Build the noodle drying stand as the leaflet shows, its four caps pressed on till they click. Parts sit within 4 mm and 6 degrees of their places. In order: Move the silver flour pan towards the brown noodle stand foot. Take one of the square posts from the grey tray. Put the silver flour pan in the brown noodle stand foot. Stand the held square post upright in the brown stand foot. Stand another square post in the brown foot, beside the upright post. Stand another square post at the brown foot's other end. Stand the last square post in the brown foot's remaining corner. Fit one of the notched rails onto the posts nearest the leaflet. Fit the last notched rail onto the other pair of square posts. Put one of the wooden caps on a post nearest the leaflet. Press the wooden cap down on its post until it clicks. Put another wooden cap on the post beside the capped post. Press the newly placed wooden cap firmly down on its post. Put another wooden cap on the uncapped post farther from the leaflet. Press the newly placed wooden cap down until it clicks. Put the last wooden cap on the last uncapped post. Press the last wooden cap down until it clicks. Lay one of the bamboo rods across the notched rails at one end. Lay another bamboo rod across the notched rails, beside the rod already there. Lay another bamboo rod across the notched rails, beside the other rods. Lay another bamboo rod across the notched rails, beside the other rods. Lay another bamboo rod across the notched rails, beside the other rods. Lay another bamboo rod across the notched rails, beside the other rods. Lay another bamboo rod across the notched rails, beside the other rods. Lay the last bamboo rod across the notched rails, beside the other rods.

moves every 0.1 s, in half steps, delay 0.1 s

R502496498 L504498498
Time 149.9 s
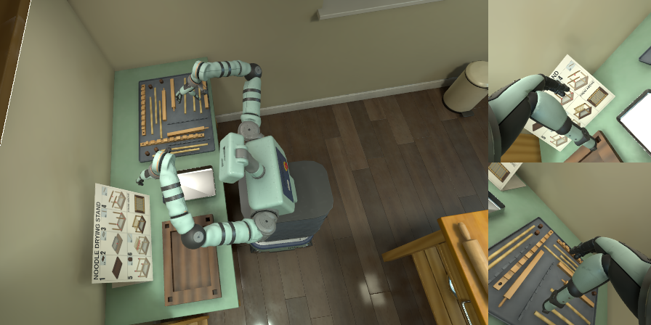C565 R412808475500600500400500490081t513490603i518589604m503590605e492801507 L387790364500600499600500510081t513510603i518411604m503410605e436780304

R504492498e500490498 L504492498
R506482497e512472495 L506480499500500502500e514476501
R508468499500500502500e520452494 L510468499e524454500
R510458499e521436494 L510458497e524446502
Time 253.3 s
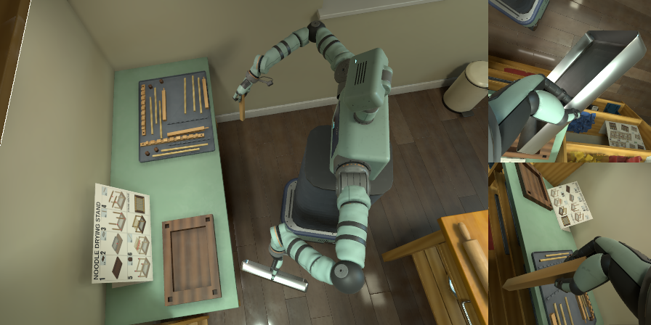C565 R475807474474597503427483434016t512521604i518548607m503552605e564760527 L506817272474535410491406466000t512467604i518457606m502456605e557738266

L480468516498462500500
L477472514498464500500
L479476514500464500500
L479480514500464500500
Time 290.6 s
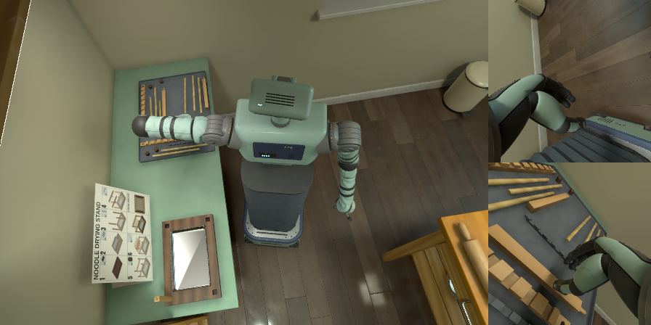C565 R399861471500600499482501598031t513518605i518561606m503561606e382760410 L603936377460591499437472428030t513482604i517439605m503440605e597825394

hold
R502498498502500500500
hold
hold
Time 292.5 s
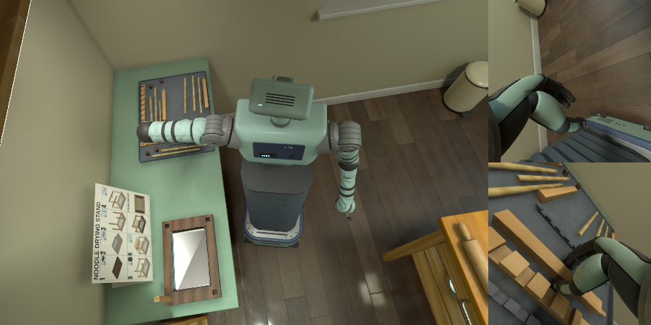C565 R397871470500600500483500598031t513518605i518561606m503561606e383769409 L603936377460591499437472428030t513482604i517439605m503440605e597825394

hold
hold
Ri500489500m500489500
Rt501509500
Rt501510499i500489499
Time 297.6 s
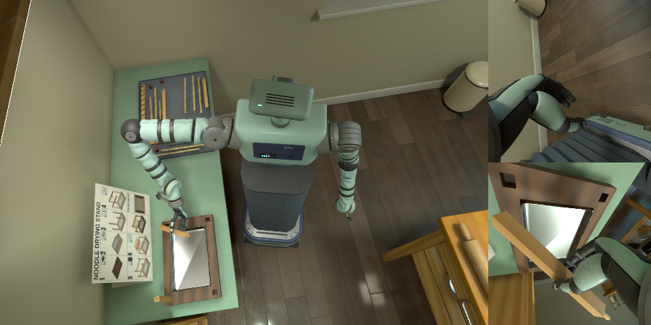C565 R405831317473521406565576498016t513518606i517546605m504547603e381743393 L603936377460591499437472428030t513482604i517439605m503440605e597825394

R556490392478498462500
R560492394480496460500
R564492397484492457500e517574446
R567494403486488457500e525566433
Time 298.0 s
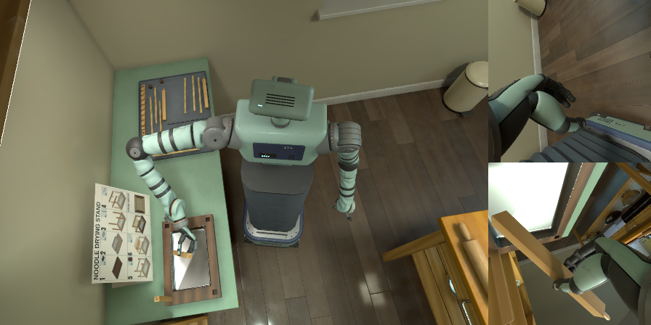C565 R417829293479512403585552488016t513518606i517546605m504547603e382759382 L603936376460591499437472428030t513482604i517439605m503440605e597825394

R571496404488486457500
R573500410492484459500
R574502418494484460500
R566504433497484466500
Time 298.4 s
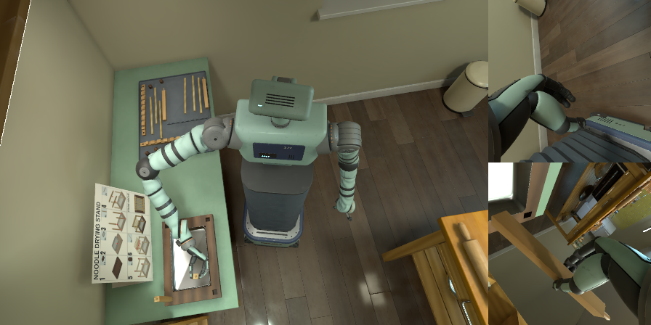C565 R432829272492508401598521494016t513518606i517546605m504547603e389772367 L603936376460592499437472428030t513482604i517439605m503440605e597825394

R553506450499486474500
R532516475501492486500
R512524495
R502516502
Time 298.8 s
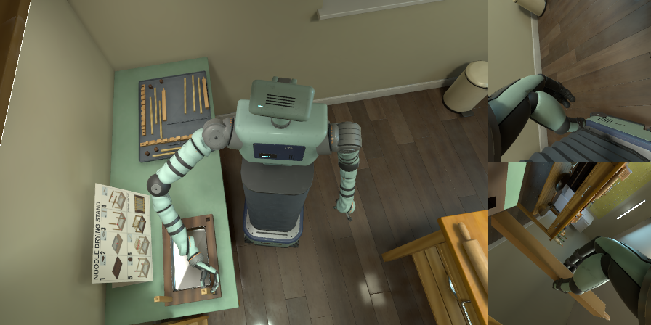C565 R443832260503507400600502503016t513518606i517546605m504547603e398779354 L603937376460591500437472428030t513482604i517439605m503440605e597825394

hold
hold
hold
hold
R500496502
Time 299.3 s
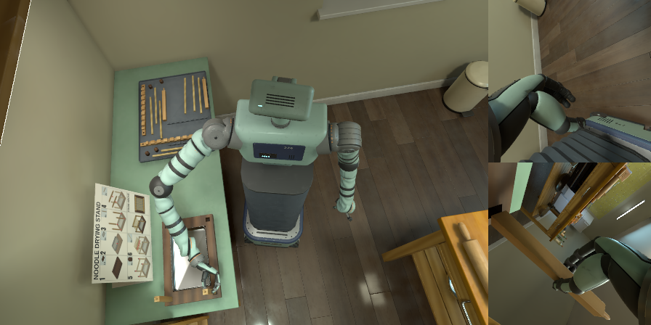C565 R443835260503507400600502503016t513518606i517546605m504547603e399780354 L603937376460591499437472428030t513482604i517439605m503440605e597825394

R500496504
hold
R500496504
hold
hold
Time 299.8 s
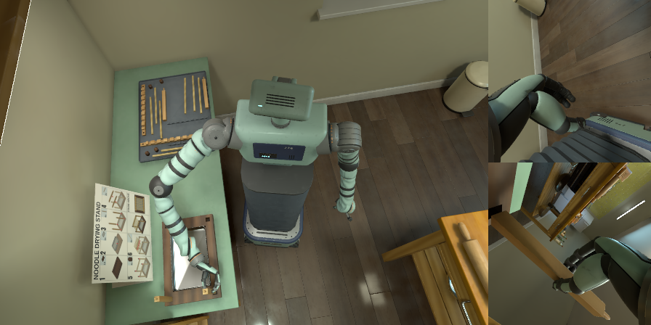C565 R443835260503507400600502503016t513518606i517546605m504547603e399780354 L603937376460591499437472428030t513482604i517439605m503440605e597825394

R504498504496498498500
R508500503492498499500
R506504503
R502506502
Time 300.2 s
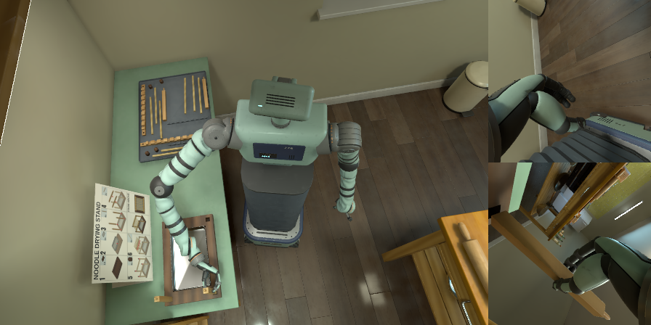C565 R444835261504504400600501504016t513518606i517546605m504547603e400782354 L603937376460591499437472428030t513482604i517439605m503440605e597825394

R500508502
R500512502
R500516502
R502520502
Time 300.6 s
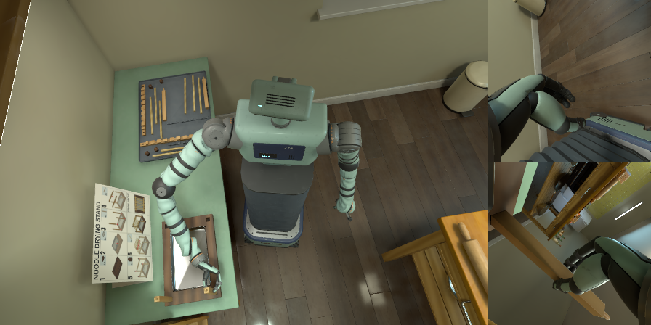C565 R444838261504503400600501504016t513518606i517546605m504547603e401784353 L603937376460591499437472428030t513482604i517439605m503440605e597825394

R500520502
R500518502
R500512502
R502506502
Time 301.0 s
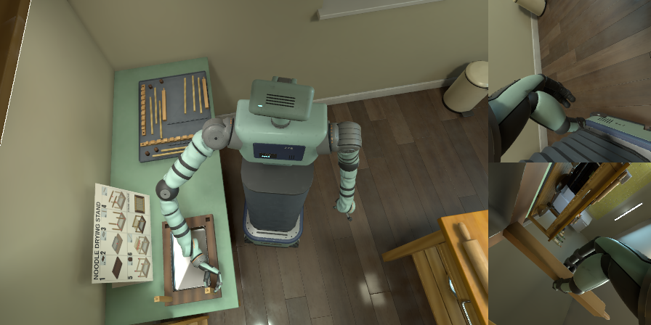C565 R444843261504503400600501504016t513518606i517546605m504547603e404787353 L603937376460591500437472428030t513482604i517439605m503440605e597825394

hold
hold
Rt501508499i501502500m499503502
Rt500503500i500501500m500501501
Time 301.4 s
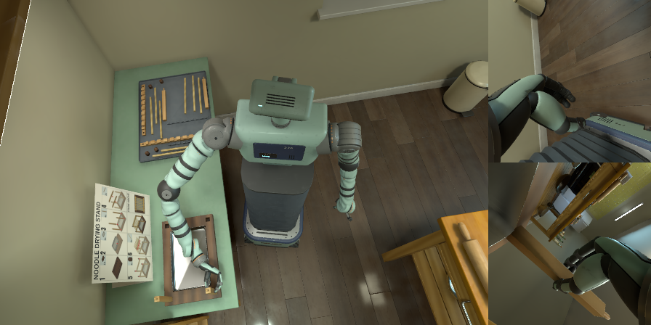C565 R444844261504503400600501504016t513518606i517546605m504547603e405788352 L603937376460591499437472428030t513482604i517439605m503440605e597825394

R500498502t500499500m500500499
Rt500498500i499499500m501499499
R500496502t500497500i500501500m500501499
R501496506t501497500i500502500m500502500
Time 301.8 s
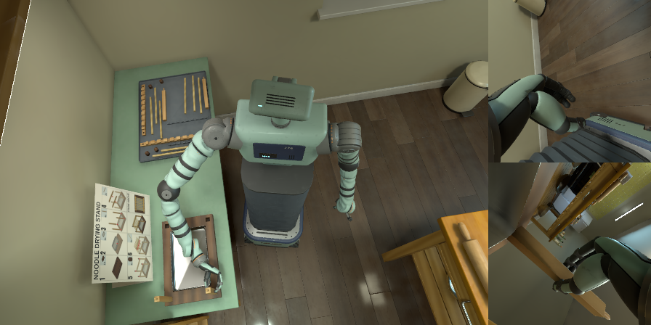C565 R444844261504503400600501504019t512516606i517548605m504548603e405788353 L603937376460591499437472428030t513482604i517439605m503440605e597825394

R500494520t501495499i500507499m500507500
R497490534t500498499i500511500m500509501
R498478542t500503499m500509502
R498466542
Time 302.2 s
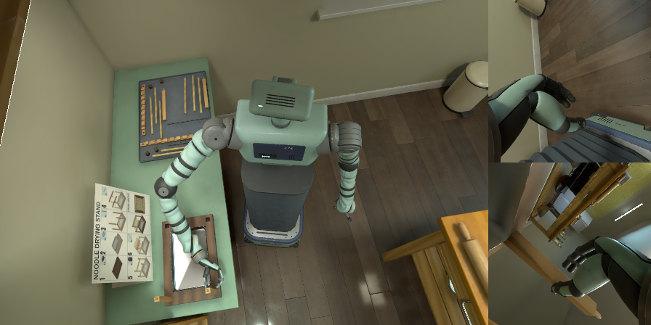C565 R444843266504504400600501504030t513513605i517556605m504555604e402787356 L603937376460591500437472428030t513482604i517439605m503440605e597825394

R499456532t500504500i501502500m499503501
R500452520498498500500t500503500
R499468510
R500488502m500501500
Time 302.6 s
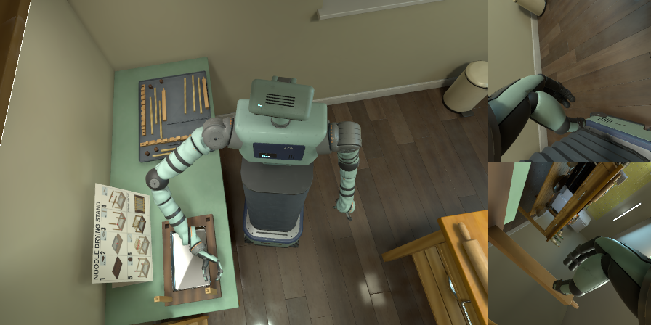C565 R444834272504503400600501504029t513518605i518560605m503559605e395781362 L603936376460591499437472428030t513482604i517439605m503440605e597825394

hold
hold
B499500500
B493498494
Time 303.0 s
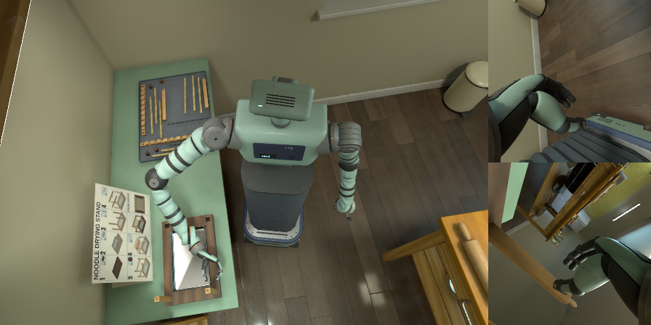C565 R444834272504503400600501504029t513518605i518560605m503560605e394780362 L603937376460591500437472428030t513482604i517439605m503440605e597825394

B481494484
B468490474
B457486466
B449484459
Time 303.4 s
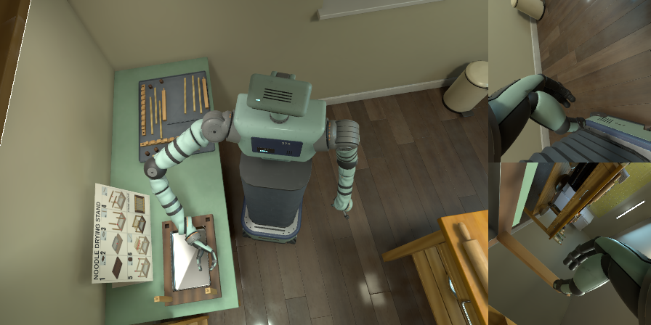C565 R435834286498504400600502498029t513518605i518560605m503560605e391780376 L600937381459591502433472431030t513482604i517439605m503440605e595825399

B445484455
B444484454
B446484456
B453485461
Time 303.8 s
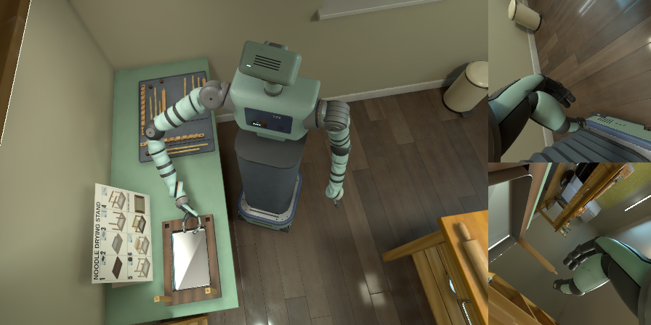C565 R416834325485503401599501485029t513518605i518560605m503560605e386780417 L593936396460592507424472441030t513482604i517439605m503440605e591825413

B462488469
B473492479
B487496489
hold
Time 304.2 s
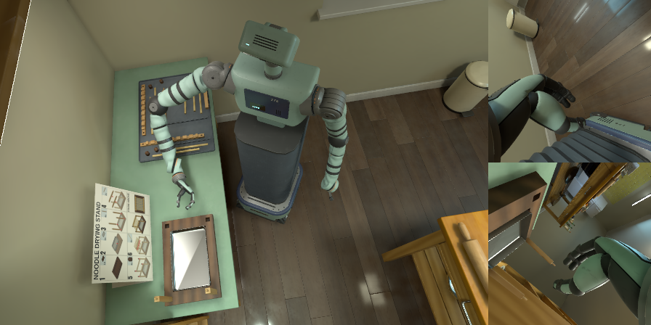C565 R408833350476502403597501476029t513518605i518560605m503560605e385780447 L590936406461592510419471448030t513482604i517439605m503440605e589825423

hold
hold
hold
hold
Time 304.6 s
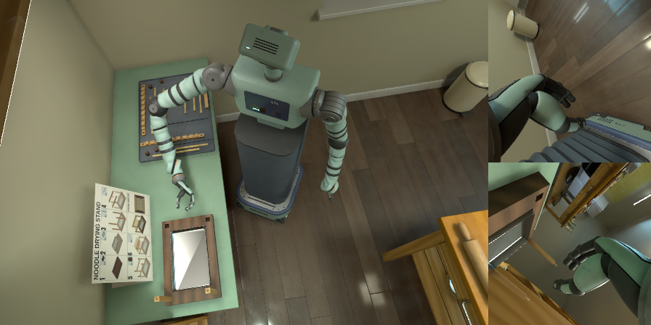C565 R408834348476503403597501476029t513518605i518560605m503560605e385780449 L590937404461591511419472448030t513482604i517439605m503440605e589825423

hold
hold
hold
R483504516500504516500t500502500i500499500m500499500
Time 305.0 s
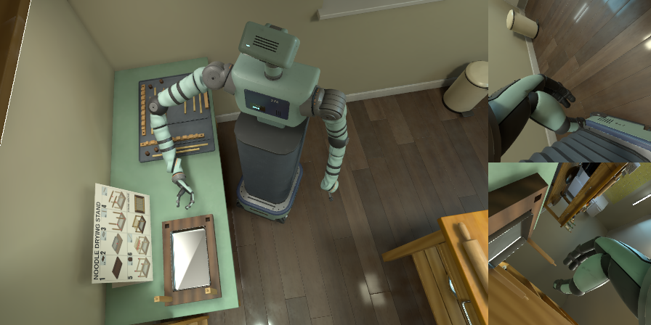C565 R408834349476503403597501476029t513518605i518560605m503560605e385780449 L590936405461591511419472448030t513482604i517439605m503440605e589825423

R466508538497508532500t500504499
R451510555496510545500t500509498i500495499m500498499
R444512568497512555500t500503499i500499500m500499500
R443514574500512560500t500506499i500497500m500498500
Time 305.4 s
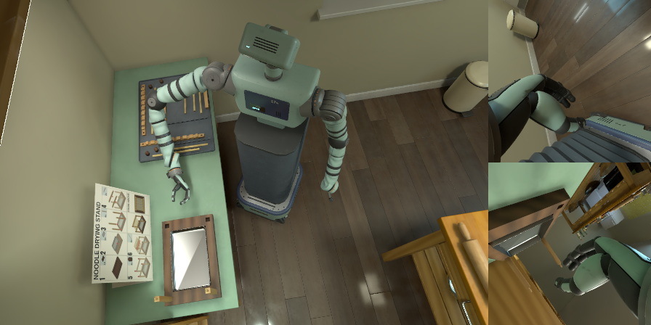C565 R399836358471494405592527470022t513524604i518557605m503559605e384778455 L590937404461591511419472448030t513482604i517439605m503440605e589825423

R443516576502510562500t500496501i500502501m500499501
R445514578504508564500
R450514581506506564500
R454514583508504563500
